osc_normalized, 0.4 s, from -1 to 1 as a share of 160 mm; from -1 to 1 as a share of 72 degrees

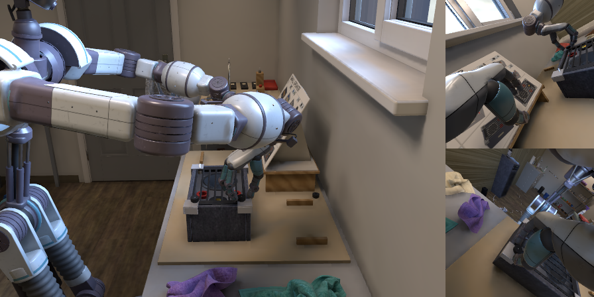R 635 -83 1011, -3 1 -100, -99 -16 3, 28, tips 21 34 153, 34 83 155, 9 82 154. L 681 356 1035, 32 -35 -88, -58 67 -47, 58, tips 22 -18 153, 34 -97 155, 9 -97 155. Base. Camera 606 -1193 1588, -2 93 -37, 100 1 -3

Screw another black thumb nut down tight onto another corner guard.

[0.001, -0.001, -0.011, 0.000, 0.002, 0.026, 0.53, 0.000, 0.000, 0.000, 0.000, 0.000, 0.000, 0.000, 0.000, 0.000, 0.000, 0.000, 0.000, 0.000, 0.000, 0.000, 0.02, 0.000, 0.000, 0.000, 0.000, 0.000, 0.000, 0.000, 0.000, 0.000, 0.000, 0.000, 0.000]
